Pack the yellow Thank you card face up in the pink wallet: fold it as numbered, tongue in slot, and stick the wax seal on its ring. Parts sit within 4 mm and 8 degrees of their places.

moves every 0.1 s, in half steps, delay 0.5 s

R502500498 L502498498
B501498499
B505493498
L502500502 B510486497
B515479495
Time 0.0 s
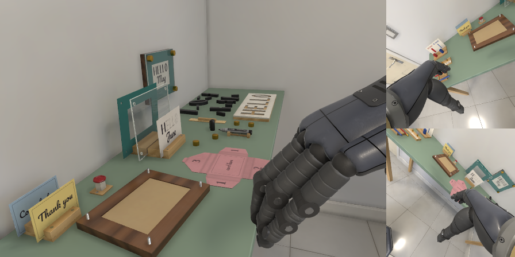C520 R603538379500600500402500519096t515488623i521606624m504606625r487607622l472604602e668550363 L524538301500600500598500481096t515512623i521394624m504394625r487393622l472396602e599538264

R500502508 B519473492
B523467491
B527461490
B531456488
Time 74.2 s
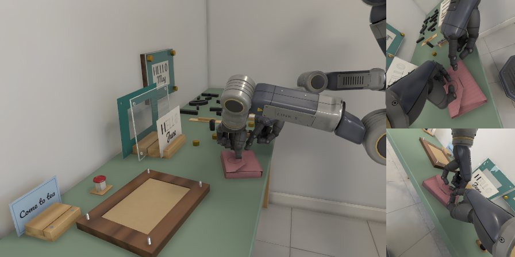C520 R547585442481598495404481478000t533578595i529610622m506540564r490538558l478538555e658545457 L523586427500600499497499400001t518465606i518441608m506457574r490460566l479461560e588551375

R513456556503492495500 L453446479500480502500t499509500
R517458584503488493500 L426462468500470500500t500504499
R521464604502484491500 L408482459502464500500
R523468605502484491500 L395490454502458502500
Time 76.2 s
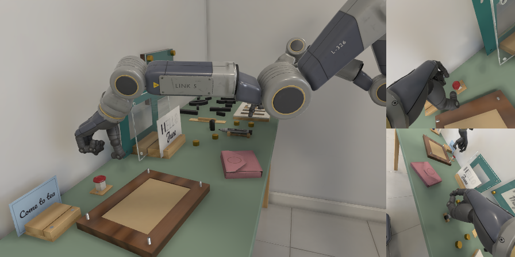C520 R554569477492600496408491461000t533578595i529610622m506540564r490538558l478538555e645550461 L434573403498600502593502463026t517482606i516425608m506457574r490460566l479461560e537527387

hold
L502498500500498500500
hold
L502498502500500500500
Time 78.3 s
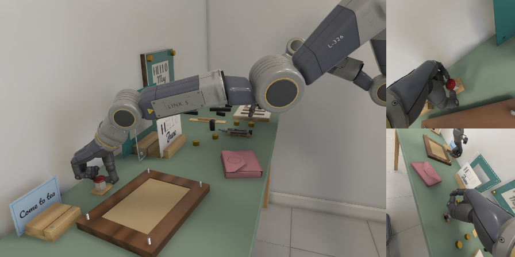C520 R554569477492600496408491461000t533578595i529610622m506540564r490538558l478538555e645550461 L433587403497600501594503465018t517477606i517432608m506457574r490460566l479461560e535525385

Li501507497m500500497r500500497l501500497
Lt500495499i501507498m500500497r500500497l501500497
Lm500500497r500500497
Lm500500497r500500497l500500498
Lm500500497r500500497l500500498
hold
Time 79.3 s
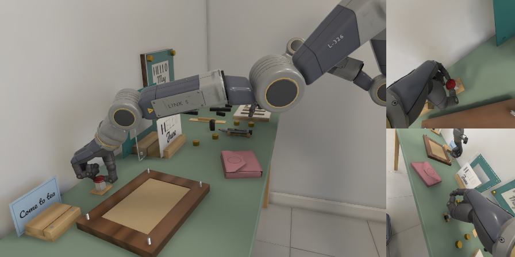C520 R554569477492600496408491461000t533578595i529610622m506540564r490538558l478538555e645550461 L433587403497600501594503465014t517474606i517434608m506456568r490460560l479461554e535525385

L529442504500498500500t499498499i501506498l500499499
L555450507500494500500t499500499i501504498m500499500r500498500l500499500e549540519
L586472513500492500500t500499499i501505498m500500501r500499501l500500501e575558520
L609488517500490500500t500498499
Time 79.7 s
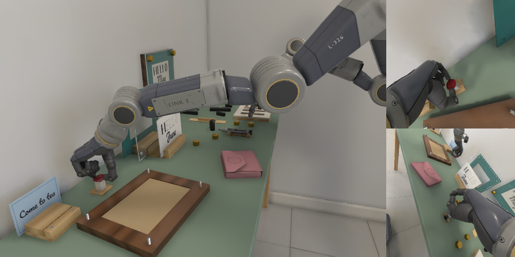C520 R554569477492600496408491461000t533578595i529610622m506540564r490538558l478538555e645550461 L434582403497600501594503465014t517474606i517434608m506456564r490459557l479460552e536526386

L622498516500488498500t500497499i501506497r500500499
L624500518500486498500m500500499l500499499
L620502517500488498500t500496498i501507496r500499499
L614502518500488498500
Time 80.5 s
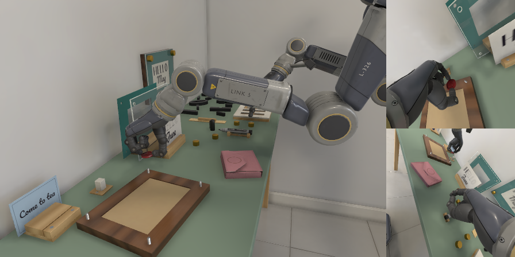C520 R554569477492600496408491461000t533578595i529610622m506540564r490538558l478538555e645550461 L473574409496600501598504479014t517474606i517434608m506456563r490457556l478458551e570547386

L614504549500488500500
L609504547502488500500
L592512541502490498500
L569526531500492498500
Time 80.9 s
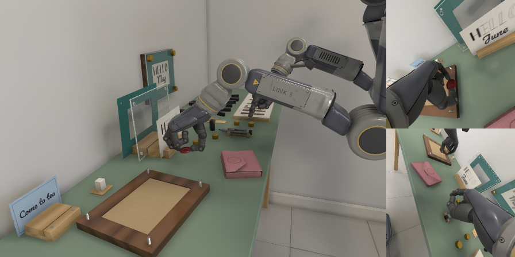C520 R554569477492600496408491461000t533578595i529610622m506540564r490538558l478538555e644550461 L496574416496600500599504487014t517474606i517433608m506456563r490457556l478458551e587551378

L540542518
L518550507
L506542501t499498499i501507497m500499499
L504532499t499500500i501505498m500499500
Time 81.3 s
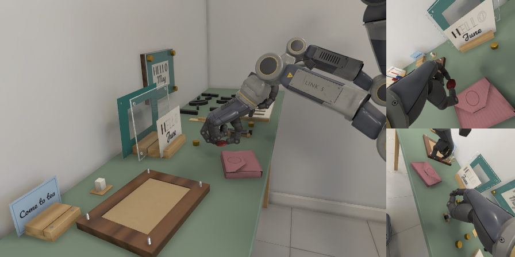C520 R554569477492600496408491461000t533578595i529610622m506540564r490538558l478538555e644550461 L516575425496600500600504495014t517473606i517433608m506456563r490457556l478458551e595551368

L502516500i501504498m500500502r500501501l501501501
Lm500501503r500501502l501501502
Lr500501503
Lm500501502
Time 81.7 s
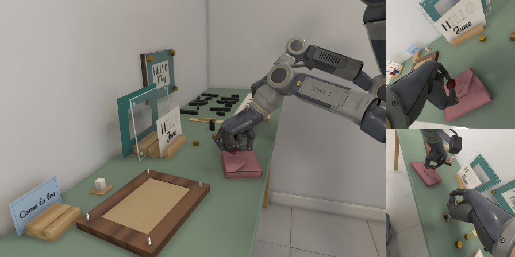C520 R554569477492600496408491461000t533578595i529610622m506540564r490538558l478538555e644550461 L521584427497600500600503497014t517474606i517433608m506455563r490457556l478458551e597551365

L502500500
L500504498
L499510496
L499510496
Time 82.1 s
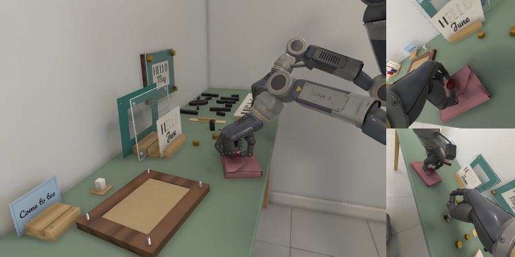C520 R554569477492600496408491461000t533578595i529610622m506540564r490538558l478538555e644550461 L521587427497600500600503497015t517474607i518434608m506456565r490458558l478459553e597551364

L500506498
L502504498
Ll500500501
Li500501500l500500501
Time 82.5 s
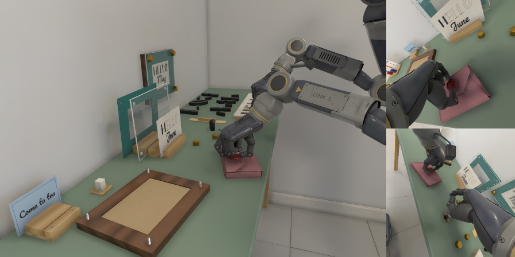C520 R554569477492600496408491461000t533578595i529610622m506540564r490538558l478538555e644550461 L521588427497600500600503497014t517474607i518434608m506456566r490458559l478459553e597551364

Lt500501500i500499500l500500499
Lt500502500i500498500l500500499
Lt500504501i500496500
Lt499505500i499495500
L500500500t499505500i499494500m500500503r500501503l501501502
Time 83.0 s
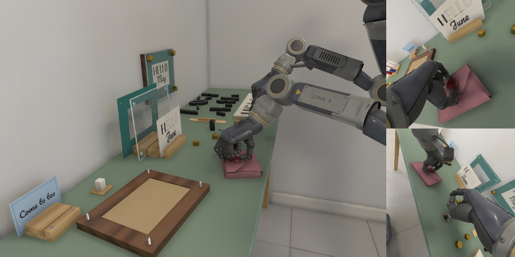C520 R554569477492600496408491461000t533578595i529610622m506540564r490538558l478538555e644550461 L521589427497600500600503497014t517474607i518434608m506456566r490458559l478459554e597551364

Lm500500505r500502503l501501504
Lt500501500m500500506r500502504l500500503
Lr500501503l500500503
Lm500500503
Lr500500502
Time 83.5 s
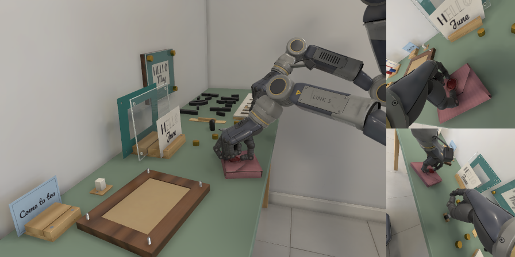C520 R554569477492600496408491461000t533578595i529610622m506540564r490538558l478538555e644550461 L521589427497600500600503497022t516479607i517429608m506456567r490458559l478459553e597551364

Ll500500501
hold
hold
L502492502r500500501l500501501
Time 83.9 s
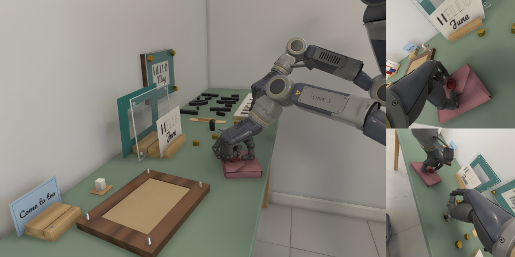C520 R554569477492600496408491461000t533578595i529610622m506540564r490538558l478538555e644550461 L521589427497600500600503497025t516481607i517426608m506457574r490460564l478460558e597551364

L504486501
L516488501
L527492501l501500500
L533498500
L532502498
L520506498
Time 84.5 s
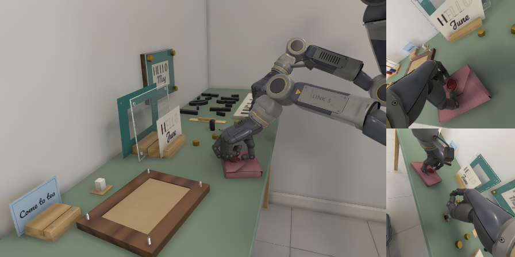C520 R554569477492600496408491461000t533578595i529610622m506540564r490538558l478538555e644550461 L521588427497600500600503497025t516481607i517426608m506457574r490460566l478461559e597551364

L508510498
L500508500
L500506500
hold
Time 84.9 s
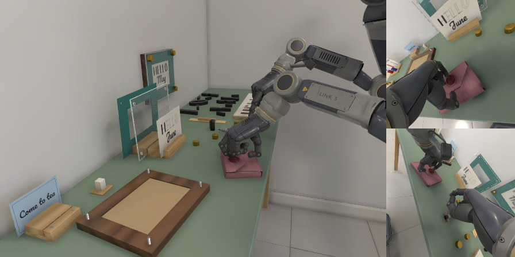C520 R554569477492600496408491461000t533578595i529610622m506540564r490538558l478538555e644550461 L527587427497600500600503497025t516481607i517426608m506457574r490460566l479461559e599550361

hold
Li499498502
hold
hold
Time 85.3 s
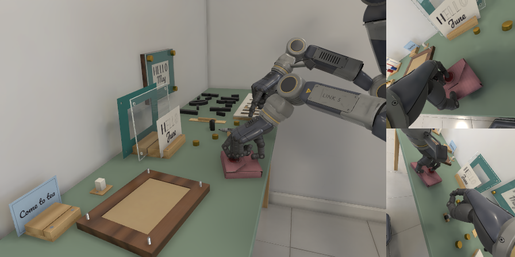C520 R554569477492600496408491461000t533578595i529610622m506540564r490538558l478538555e644550461 L528589427497600500600503497025t516481607i517426607m506457574r490460566l479461559e599550360

L502498498
L502488498i499497502
L502478498
L502464498i500500499
L507446484500502502500i500501499
L512434467500506502500
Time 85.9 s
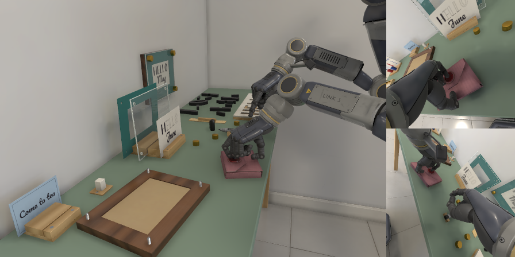C520 R554569477492600496408491461000t533578595i529610622m506540564r490538558l478538555e644550461 L528589427496600500600504497025t516481607i516426607m506457574r490460566l479461559e599550360

L518436445501510504500i500501500
L524444428501514504500
L527450419501516504500
L525454422501516506500e555460428
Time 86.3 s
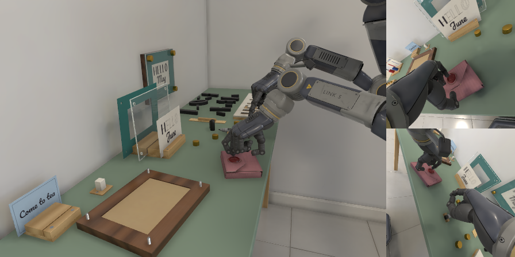C520 R554569477492600496408491461000t533578595i529610622m506540564r490538558l478538555e644550461 L528583426497600500600503496026t516481607i516424608m506457574r490460566l479461559e599550360

L520464439499512504500
L515476462498508502500
L507488482500504502500
hold
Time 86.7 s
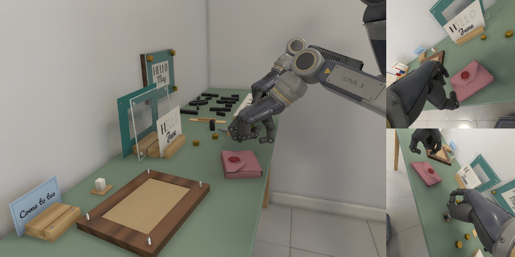C520 R554569477492600496408491461000t533578595i529610622m506540564r490538558l478538555e644550461 L533568411494600501599506486025t516481607i516425608m506457574r490460566l479461559e609545349

hold
hold
hold
L502500500
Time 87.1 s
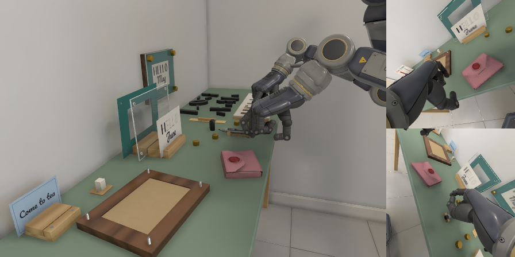C520 R554569476492600496408491461000t533578595i529610622m506540564r490538558l478538555e644550461 L536563402491600502598509480025t516481607i516425608m506457574r490460566l479461559e616539340

hold
hold
hold
hold
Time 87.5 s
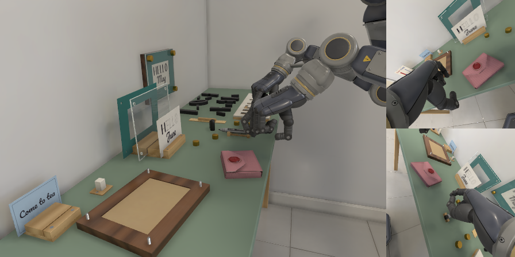C520 R554569477492600496408491461000t533578595i529610622m506540564r490538558l478538555e644550461 L536563402491600502597509480025t516481607i516425608m506457574r490460566l479461559e616539340

hold
hold
hold
hold
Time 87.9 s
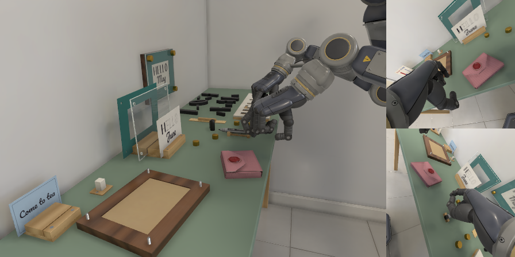C520 R554569477492600496408491461000t533578595i529610622m506540564r490538558l478538555e644550461 L536563402491600502597509480025t516481607i516425608m506457574r490460566l479461559e616539340

done
